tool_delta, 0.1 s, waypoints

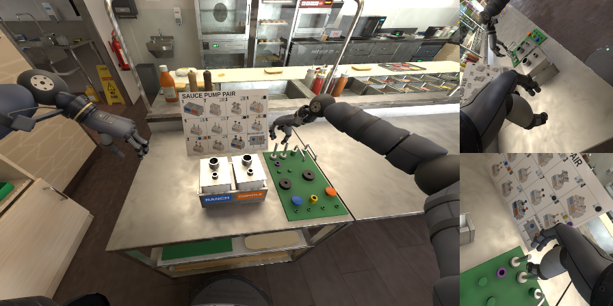R 215 433 522, 0 100 0, -66 0 75, 31, tips 15 24 125, 24 70 125, 6 70 126, -10 40 66, -22 39 59. L -300 331 326, 0 100 -1, -100 0 -4, 44, tips 15 -17 124, 23 -76 126, 6 -77 125, -10 -40 66, -21 -39 59. Base. Camera 562, 0 71 71, 100 0 0

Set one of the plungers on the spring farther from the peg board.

R500500516500500500493t500507499i499497500m500497499r500500499l501500499 L500499500500500501501t500501500i500500500m500499500r500500500l500499499 B500500500
